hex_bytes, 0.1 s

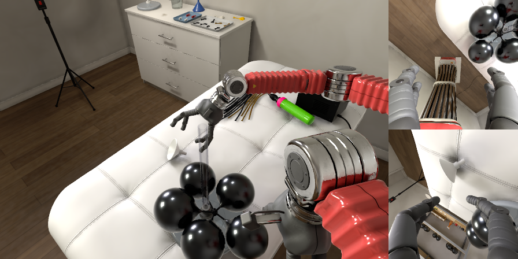R -49 607 651, -65 73 -20, 72 52 -46, 50, tips 18 -33 146, 18 33 147, -18 65 147, -18 -66 147. L 139 466 189, 0 100 0, -5 0 100, 126, tips 18 74 147, 18 -74 147, -18 -74 147, -18 74 147. Camera 759, -4 67 74, 100 5 0

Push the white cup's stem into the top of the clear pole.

84F7E085F8148B29B69C0800800800800800800800800800800800800800800800800800800000800800800800800800800800800800800800
